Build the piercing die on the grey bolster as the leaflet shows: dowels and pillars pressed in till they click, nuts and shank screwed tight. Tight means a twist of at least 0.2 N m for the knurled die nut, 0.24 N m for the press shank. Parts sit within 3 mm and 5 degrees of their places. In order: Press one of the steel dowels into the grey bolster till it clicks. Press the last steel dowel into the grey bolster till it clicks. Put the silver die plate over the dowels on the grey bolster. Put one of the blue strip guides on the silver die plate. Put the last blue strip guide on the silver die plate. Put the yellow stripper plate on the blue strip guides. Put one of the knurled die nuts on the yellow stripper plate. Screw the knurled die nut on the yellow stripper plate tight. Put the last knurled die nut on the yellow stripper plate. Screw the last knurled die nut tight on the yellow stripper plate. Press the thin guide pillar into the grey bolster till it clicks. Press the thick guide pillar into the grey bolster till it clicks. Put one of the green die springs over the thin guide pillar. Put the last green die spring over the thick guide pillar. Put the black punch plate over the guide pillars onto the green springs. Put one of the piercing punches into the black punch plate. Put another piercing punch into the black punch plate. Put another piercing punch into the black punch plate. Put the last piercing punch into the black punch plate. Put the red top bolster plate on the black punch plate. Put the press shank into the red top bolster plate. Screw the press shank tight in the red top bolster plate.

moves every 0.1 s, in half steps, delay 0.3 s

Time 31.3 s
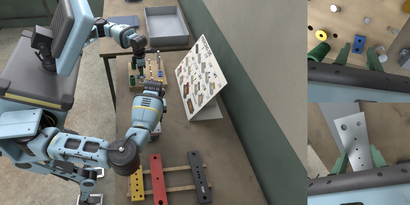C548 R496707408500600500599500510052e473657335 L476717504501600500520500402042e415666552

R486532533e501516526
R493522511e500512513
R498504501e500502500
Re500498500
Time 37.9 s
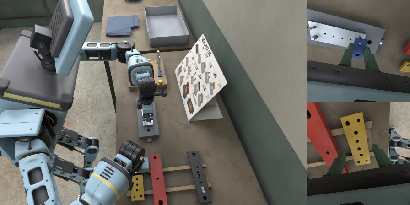C548 R478719339500600500401500490066e431661279 L488711413501600499511499401027e460663485

L500508500
L500516500500502500500
L498520501
L498520501
L500524500
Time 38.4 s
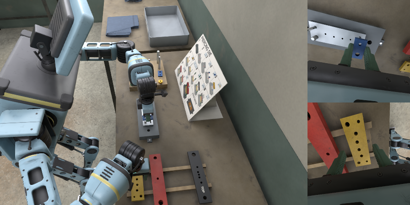C548 R478719339500600500401500489066e431661279 L488712413501600499511499401027e460664486

L500524500
L500524500
L500520500
L500514500
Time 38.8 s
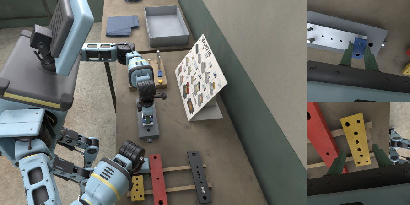C548 R478719339500600500401500489066e431661279 L488716413501600499511499401027e460666486

L500508500
hold
hold
L500500500502500499510
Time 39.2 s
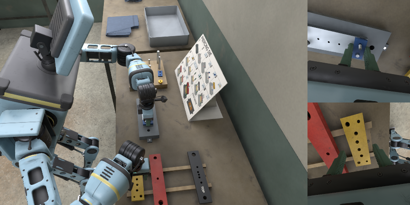C548 R478719339500600500401500489066e431661279 L488721413501600499511499401027e460669486

L500500500500500497509
L500500500499500498500
hold
L500480503
